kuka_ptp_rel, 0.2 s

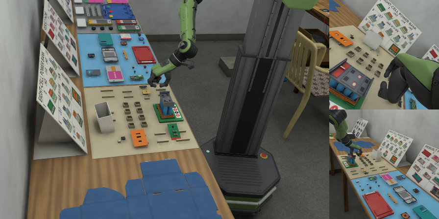R joints -36 51 94 -60 104, 234 -558 96, -3 -10 -99, 27 -96 8, 5, tips 18 33 106, 18 61 108, 7 44 74, -10 40 66. Torso joints 902. Base. Camera 1535 -596 922, -81 5 -59, -1 99 10

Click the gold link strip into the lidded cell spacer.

PTP_REL {A1 -2.36, A2 0.34, A3 -3.74, A4 2.56, A5 -0.13}
GRIP(4.7)
